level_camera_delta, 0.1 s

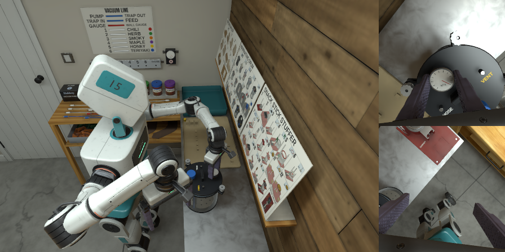R -67 702 378, 0 100 0, -81 0 -58, 128. L 114 925 713, 0 100 0, -58 0 -82, 47. Base. Camera 1997, 0 66 75, 100 1 0

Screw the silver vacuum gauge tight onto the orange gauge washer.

R500500500 L500500499500502500515 B500500500
